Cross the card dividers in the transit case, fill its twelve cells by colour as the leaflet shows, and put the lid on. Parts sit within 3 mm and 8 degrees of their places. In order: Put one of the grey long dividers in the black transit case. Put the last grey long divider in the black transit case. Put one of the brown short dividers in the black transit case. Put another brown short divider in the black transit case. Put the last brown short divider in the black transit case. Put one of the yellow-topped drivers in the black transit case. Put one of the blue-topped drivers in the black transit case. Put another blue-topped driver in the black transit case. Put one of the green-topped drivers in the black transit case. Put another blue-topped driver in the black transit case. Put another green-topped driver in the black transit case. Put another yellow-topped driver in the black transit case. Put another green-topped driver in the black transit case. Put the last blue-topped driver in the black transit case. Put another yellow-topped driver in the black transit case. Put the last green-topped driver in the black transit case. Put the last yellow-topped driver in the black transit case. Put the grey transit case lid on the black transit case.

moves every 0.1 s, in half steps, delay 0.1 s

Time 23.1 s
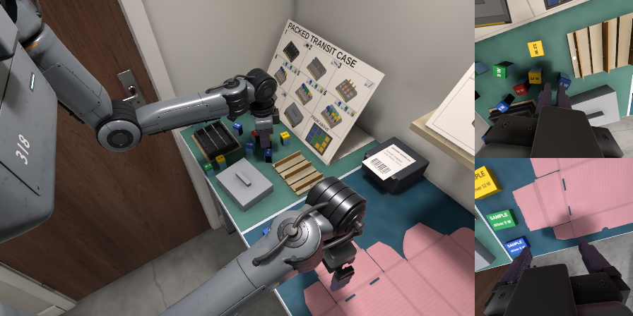C549 R525657309500600500538500408094e450613260 L503673410500600500510500401014e419610376

L560508467500452500500e567478485
L538514476501470499500
L516520490500484500500
L504520496
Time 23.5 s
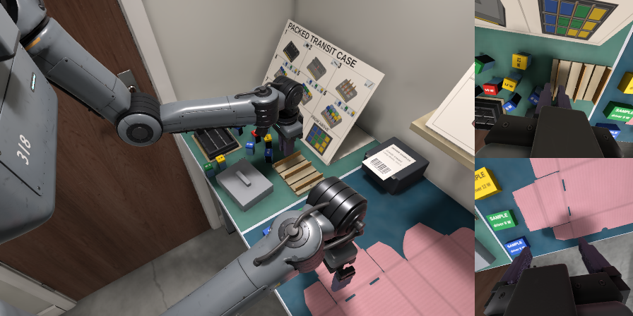C549 R526657309500600500538500408094e450613260 L517674402500600500546500411014e433606374

L501514499
L500504500
hold
hold
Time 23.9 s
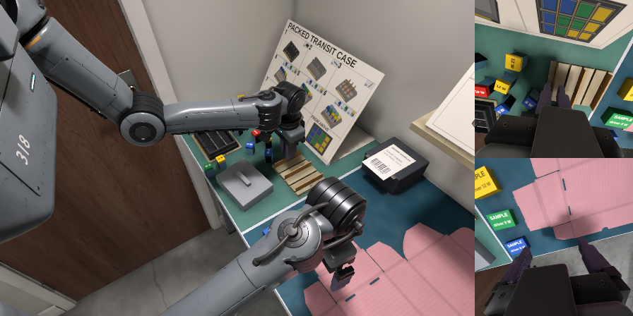C549 R525657309500600500538500408094e450613260 L518677401500600500548500412014e435605373

L499510501
L499518501
L500518500
L501512501501500499486
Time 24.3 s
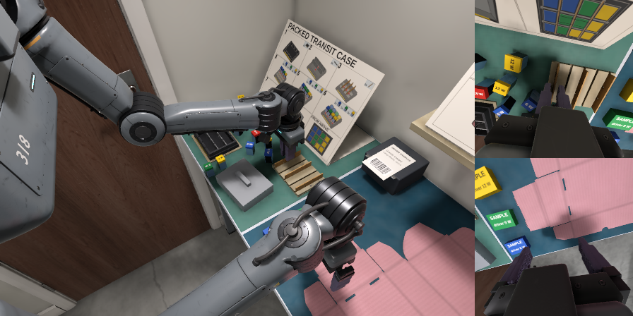C549 R525657309500600500538500408094e450613260 L517679402500600500548500412014e436605373

L501506501
hold
hold
hold
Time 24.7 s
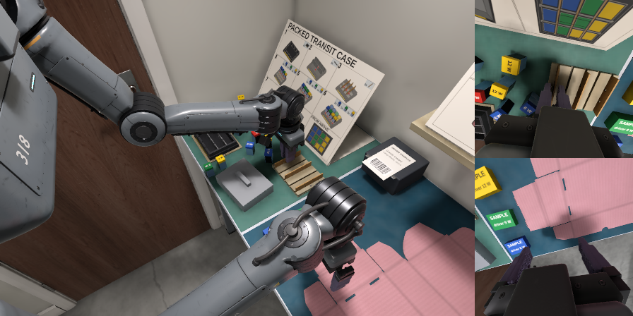C549 R525657309500600500538500408094e450613260 L517681402500600501548500412009e436605373

hold
L500498500
L500486500
L500468500
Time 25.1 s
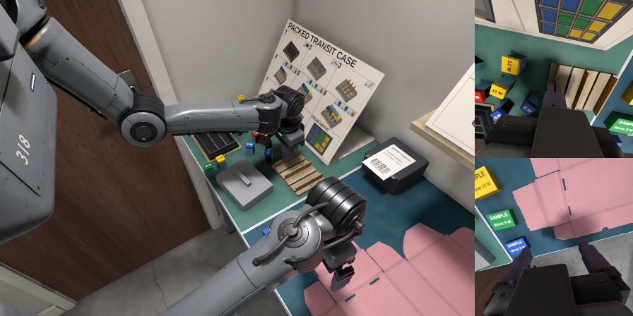C549 R525657309500600500538500408094e450613260 L517680402500600500548500412002e436605373

L499448501
L494438503
L476454510
L452478519499500501500
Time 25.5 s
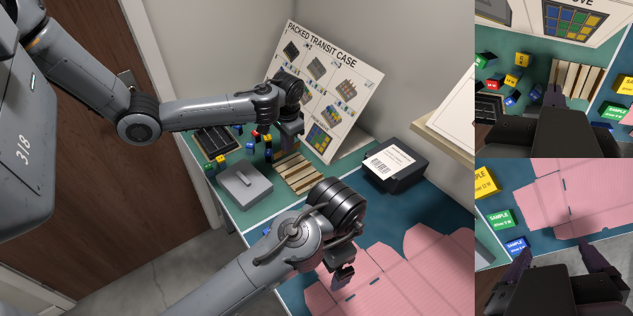C549 R525657309500600500538500408094e450613260 L517669402501600501548500412002e433606375

L423496530
L405500540
L395502544
L393502545
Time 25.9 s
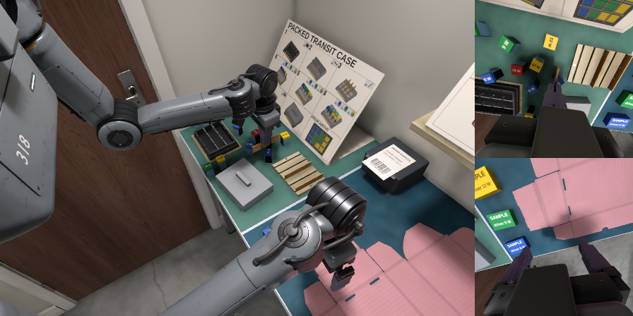C549 R525657309500600500538500408094e450613260 L496667411501600500548500412002e414612377

L393502545
L395500544
L398502544
L405506540
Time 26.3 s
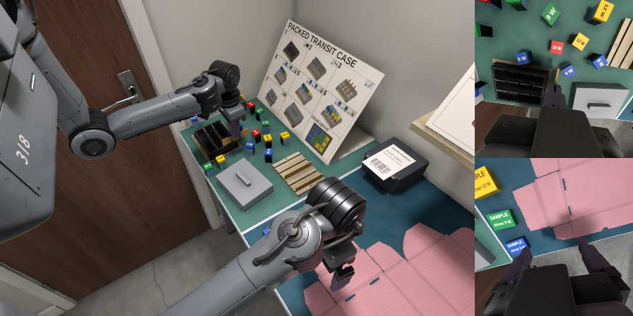C549 R525657309500600500538500408094e450613260 L472668421501600500548500412002e398613372

L430518529
L460528516
L483526505
L496518501
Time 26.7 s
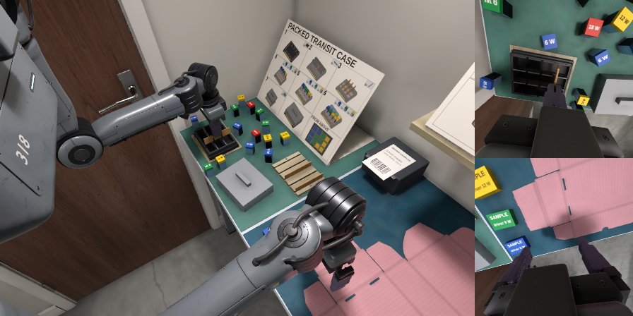C549 R525657309500600500538500408094e450613260 L462672425500600500548500412002e394613368

hold
L501502501
hold
hold
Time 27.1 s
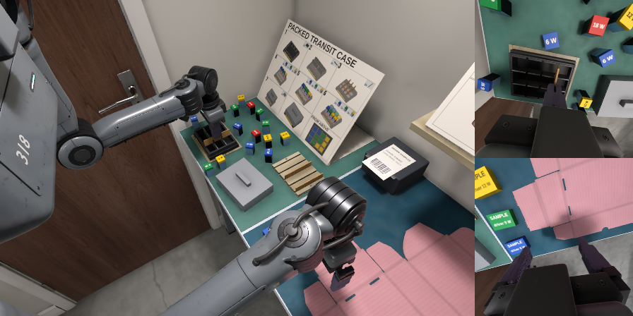C549 R525657309500600500538500408094e450613260 L462673425500600500548500412002e394613367

hold
L501502499
L501504499
L500508500
L500510500
L500510500
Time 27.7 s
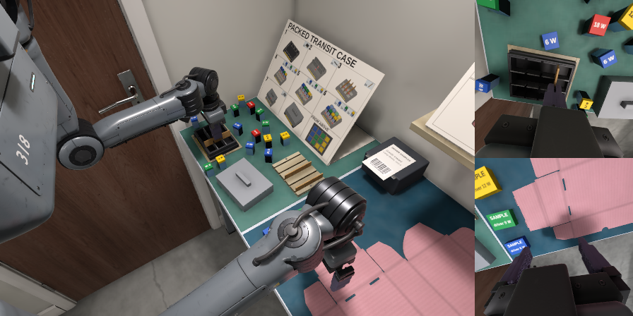C549 R525657309500600500538500408094e450613260 L462675425500600500548500412002e395613366

L500510500
L500512500
L500512500
L500510500
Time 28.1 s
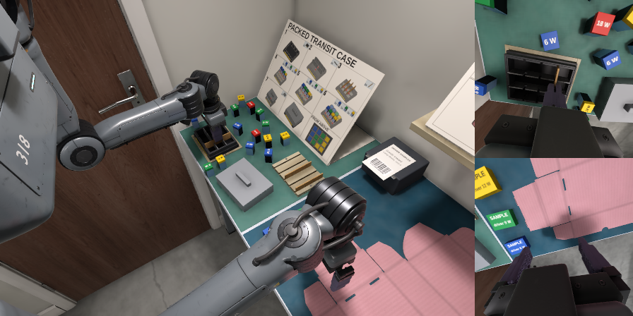C549 R525657309500600500538500408094e450613260 L462677425500600500548500412002e396613366

L500510500
L500510500
L500510500
L500510500
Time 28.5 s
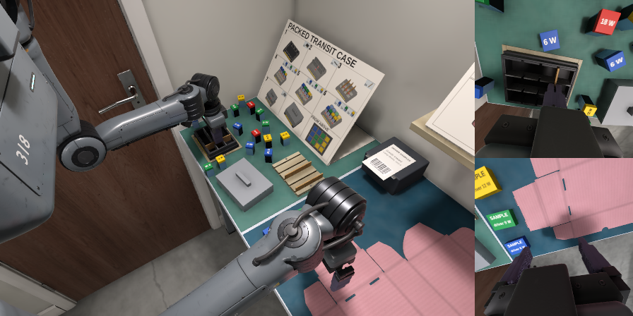C549 R525657309500600500538500408094e450613260 L462680425500600500548500412002e396613365

L500512500
hold
L499500499500500500500
hold
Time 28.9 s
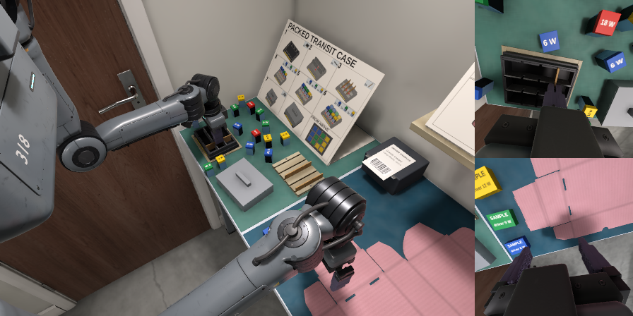C549 R525657309500600500538500408094e450613260 L462680425501600500548500412002e397613364

hold
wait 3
L500500500500500500512
hold
hold
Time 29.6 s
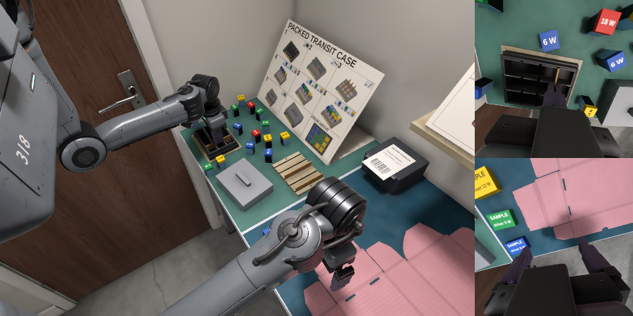C549 R525657309500600500538500408094e450613260 L462680425501600500548500412002e397613364

hold
hold
hold
L500498500
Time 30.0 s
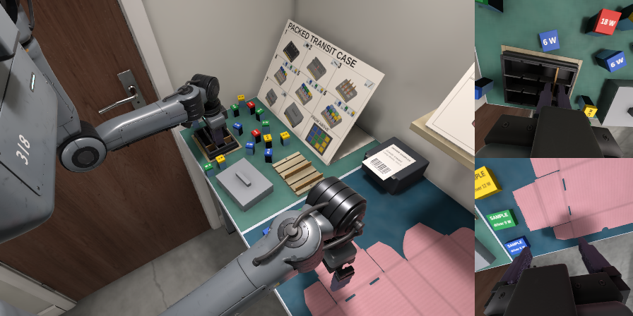C549 R525657309500600500538500408094e450613260 L462680425501600500548500412014e397613364

L501486499
L509472494
L528468483
L553472471
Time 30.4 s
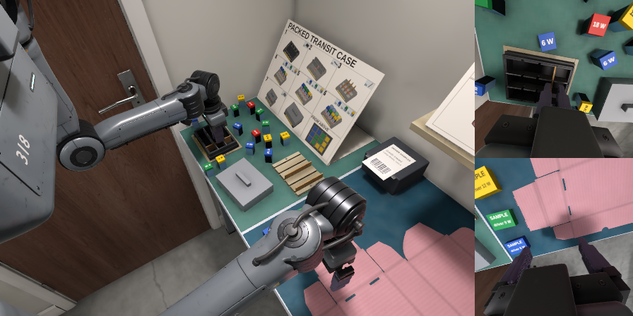C549 R525657309500600500538500408094e450613260 L463676424501600500548500412014e396613365

L575484457
L590496449
L595500446
L598500446
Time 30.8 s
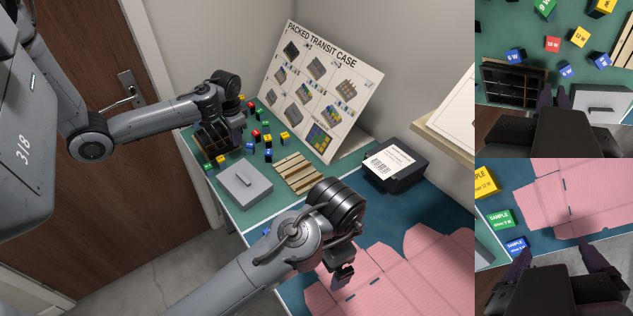C549 R525657309500600500538500408094e450613260 L481673414500600500548500412014e401613371

L598498446
L597498445
L594500445499500501500
L594500445
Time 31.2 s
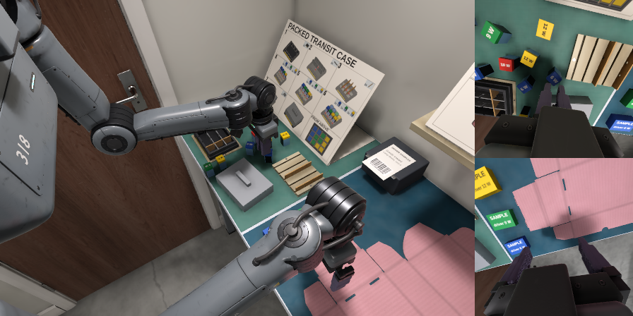C549 R525657309500600500538500408094e450613260 L502673402500600500548500412014e416611374

L593498449
L583500453
L558508465
L531516481
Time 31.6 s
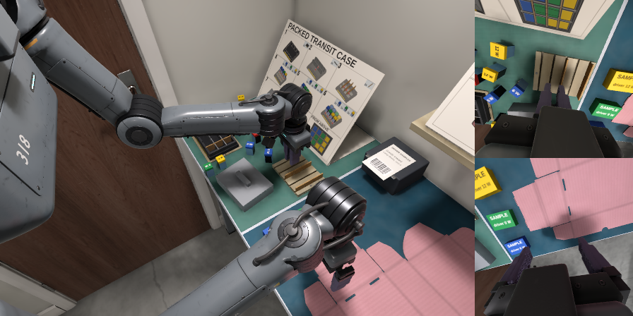C549 R526657309500600500538500408094e450613260 L521673391499600500548500412014e435605372

L513520493
L503520500
L500510500
hold
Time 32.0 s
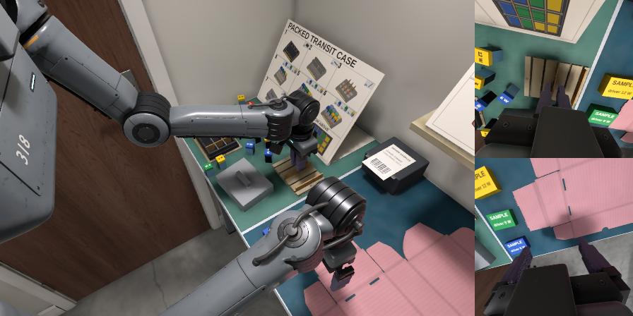C549 R525657309500600500538500408094e450613260 L524677390499600500548500412014e440603370

hold
L500500500
L500502500
L500510500
L501516501
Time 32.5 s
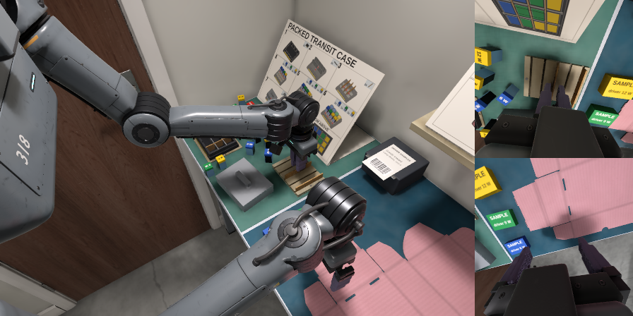C549 R525657309500600500538500408094e450613260 L524677390500600500548500412014e440603370

L501518501
L500514500501500499486
L499508499
hold
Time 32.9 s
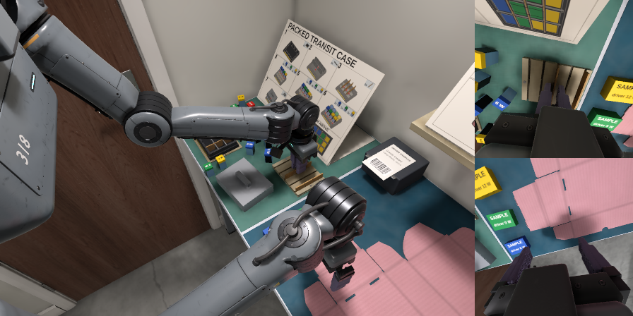C549 R525657309500600500538500408094e450613260 L524681390500600500548500412014e441602369

hold
L501498501
L499484501
L499464501
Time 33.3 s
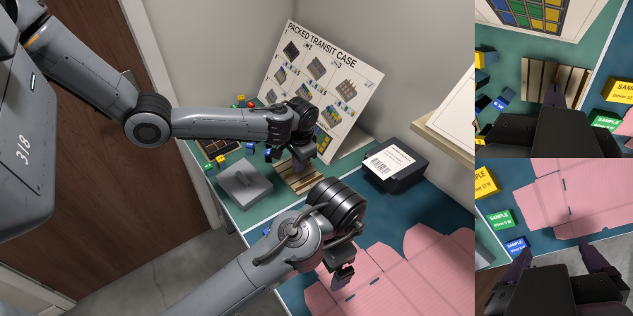C549 R525657309500600500538500408094e450613260 L524681390500600500548500412002e440603369

L499444501
L496436504
L473456518
L446484533
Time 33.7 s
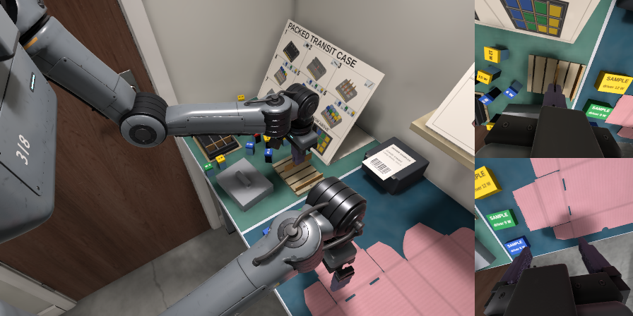C549 R525657309500600500538500408094e450613260 L523670390501600501548500412002e437604371

L420498550499500501500
L405500560
L399502565
L397502567
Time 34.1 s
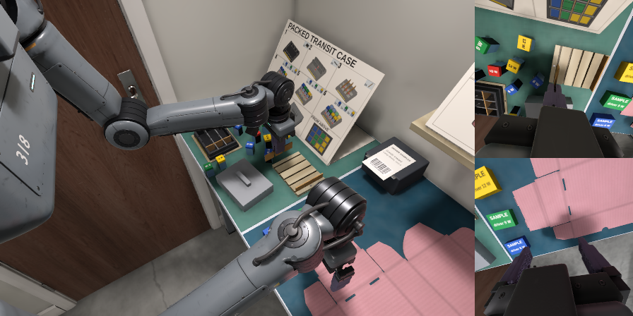C549 R525657309500600500538500408094e450613260 L507668400500600500548500412002e422610375

L399500565
L399500565
L397502567
L399502565
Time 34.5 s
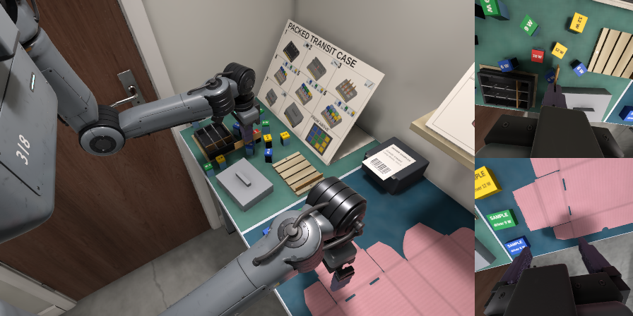C549 R525657309500600500538500408094e450613260 L482668417500600500548500412002e402613374

L402502562
L409504558
L434516542
L462526524
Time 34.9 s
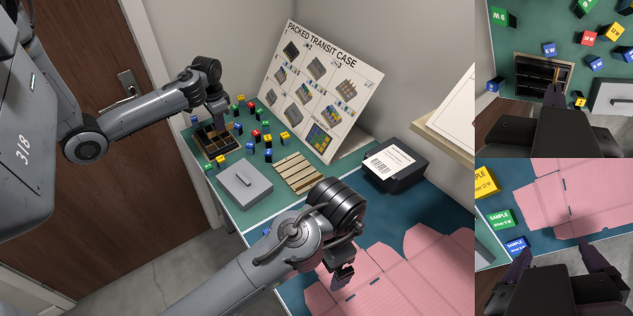C549 R525657309500600500538500408094e450613260 L463668429500600500548500412002e396613370

L484526510
L496520504
L501510499
L501502499
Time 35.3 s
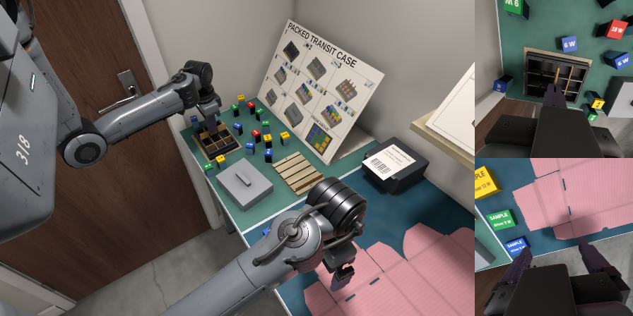C549 R525657309500600500538500408094e450613260 L458673432500600500548500412002e396613368

hold
hold
L500502500
hold
L500506500
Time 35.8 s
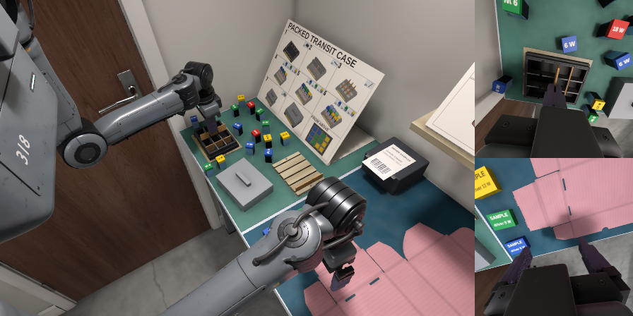C549 R525657309500600500538500408094e450613260 L458674432500600500548500412002e396613367

L500508500
L499510499
L500510500501500499500
L500512500
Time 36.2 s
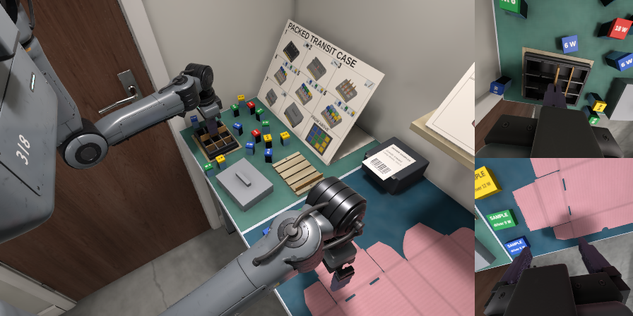C549 R525657309500600500538500408094e450613260 L458675432500600500548500412002e396613367

L500512500
L500510500
L500510500
L500510500
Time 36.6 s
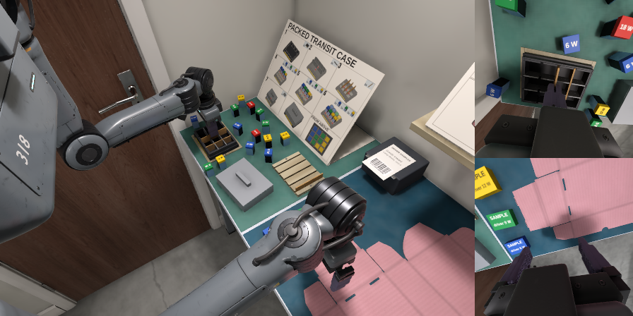C549 R525657309500600500538500408094e450613260 L458678432501600501548500412002e397613366

L500510500
L500512500
L500512500
L500508500
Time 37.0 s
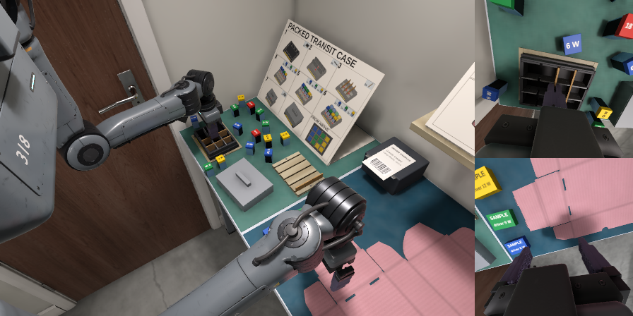C549 R525657309500600500538500408094e450613260 L458680432501600500548500412002e398613365

hold
hold
L500500500500500500512
hold
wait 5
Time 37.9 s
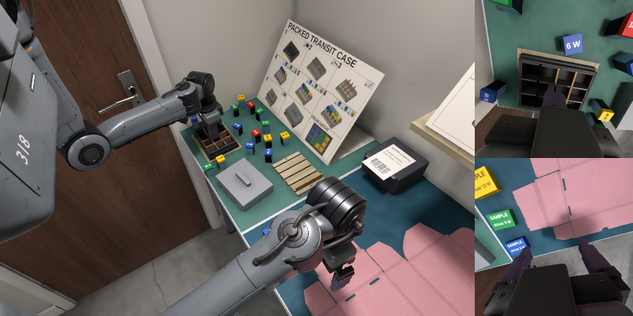C549 R525657309500600500538500408094e450613260 L458681432500600500548500412002e399613365

hold
hold
hold
hold
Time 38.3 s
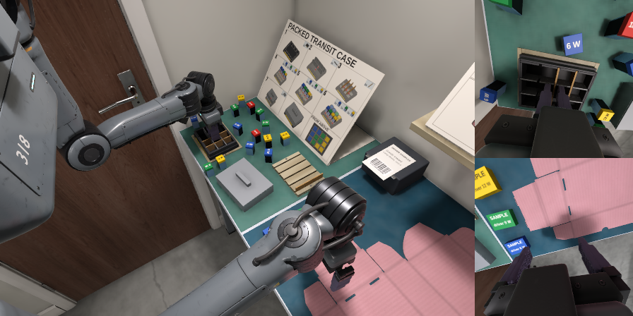C549 R525657309500600500538500408094e450613260 L458681432500600500548500412014e399613365

hold
hold
Le490500501
hold
Le491500503
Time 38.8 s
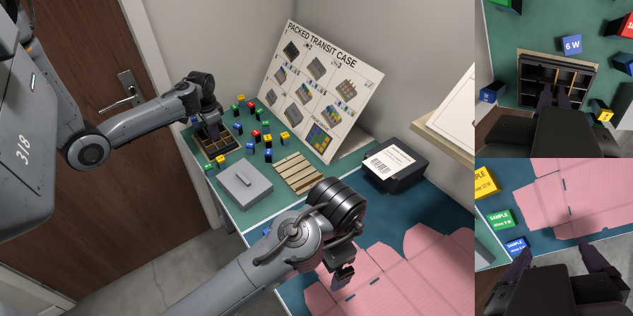C549 R526657309500600500538500408094e450613260 L458681432500600500548500412014e398613365

hold
L500490500
L503474497
L516464487
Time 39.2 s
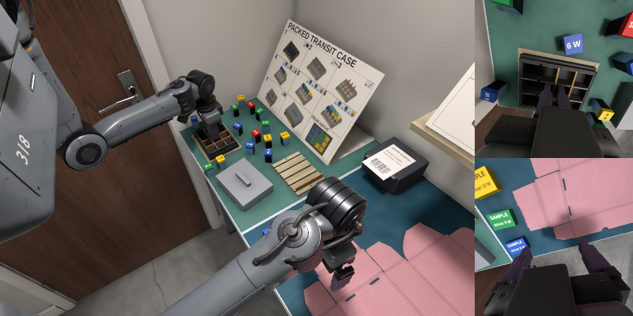C549 R525657309500600500538500408094e450613260 L458680432500600501548500412014e396613366

L537462472
L563472456
L584488440
L593498432
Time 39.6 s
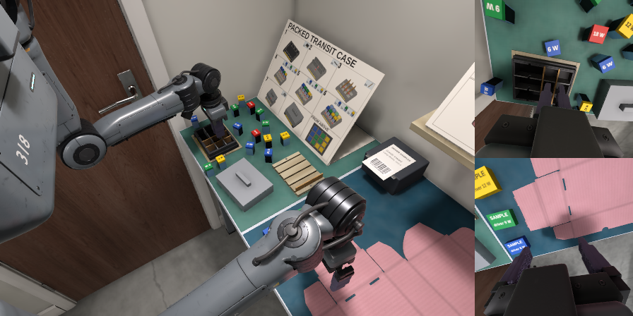C549 R525657309500600500538500408094e450613260 L466673426500600501548500412014e396613367

L596502429
L596500429
L596500429
L596500429
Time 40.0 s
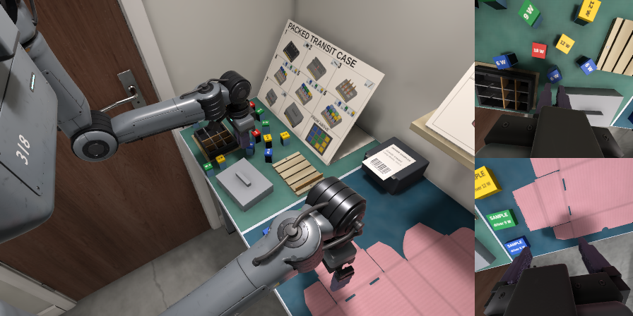C549 R525657309500600500538500408094e450613260 L486673410500600501548501412014e404613372

L596498429
L596498429
L597500428e579478498
L594500430
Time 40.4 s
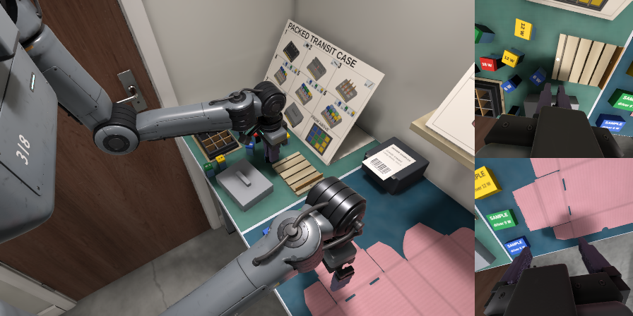C549 R525657309500600500538500408094e450613260 L508673395500600501548501412014e420610373

L591498433
L574504444
L550512462
L523518480
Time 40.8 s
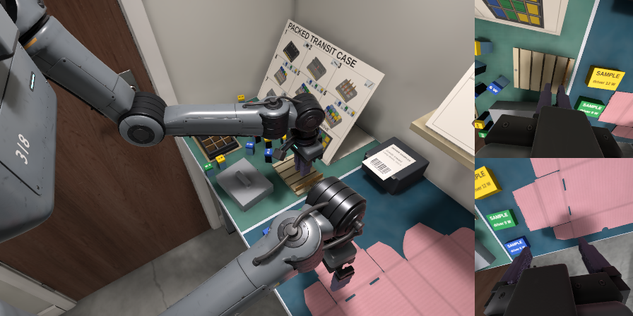C549 R526657309500600500538500408094e450613259 L527673380500600501548501412014e438603372

L507520493
L501516499
hold
hold
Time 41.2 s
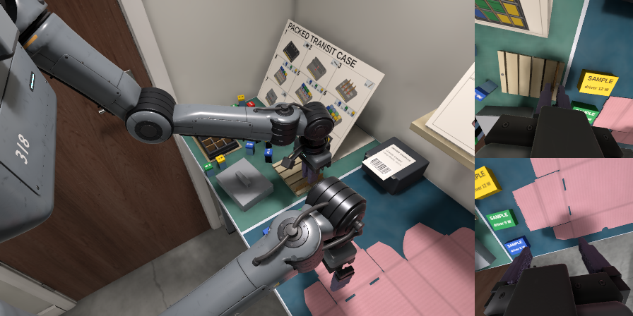C549 R525657309500600500538500408094e450613260 L530677378500600501548500412014e442601371

hold
L499502501499500501500
L499510501
L501518501
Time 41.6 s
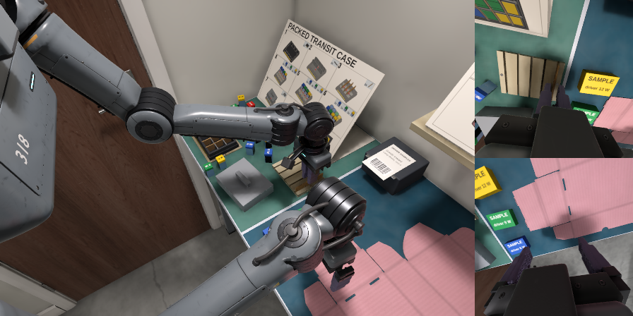C549 R525657309500600500538500408094e450613260 L530678378500600500548500412014e443601370

L500518500
L500512500500500500486
L500506500
L500502500
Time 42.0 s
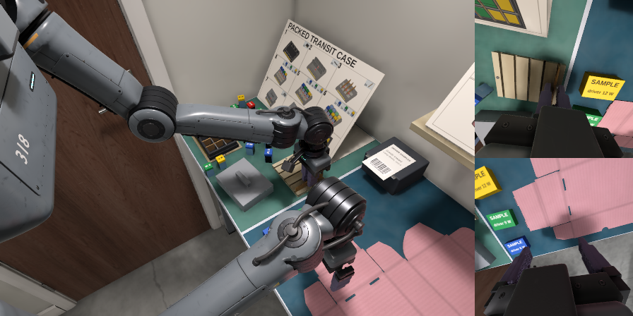C549 R525657309500600500538500408094e450613260 L530681378500600500548500412014e444600370

hold
hold
hold
L500498500
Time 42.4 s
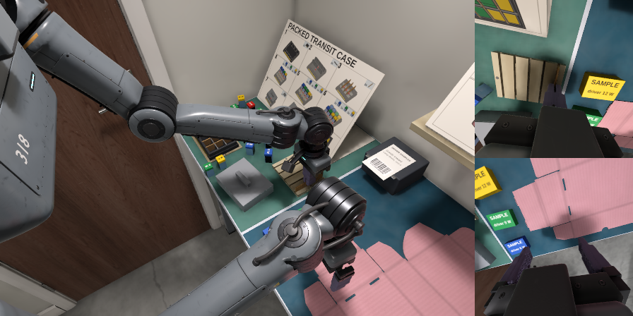C549 R525657309500600500538500408094e450613260 L530681378500600500548500412002e444600370

L500486500
L500468500
L501448501
L496438504
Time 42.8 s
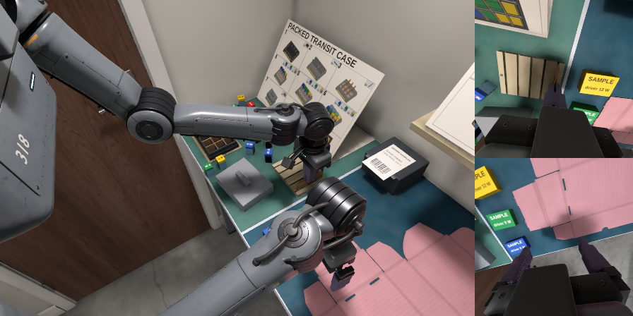C549 R525657309500600500538500408094e450613260 L530676378500600500548500412002e443601370

L481454515
L461478529
L437494550
L420500564
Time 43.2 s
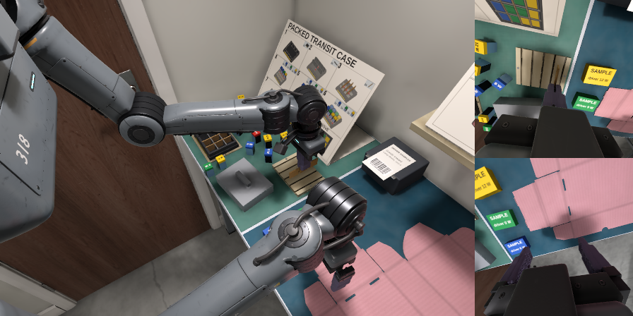C549 R525657309500600500538500408094e450613260 L522668384500600500548500412002e433606373

L410502571
L410502571
L410502571
L410500571
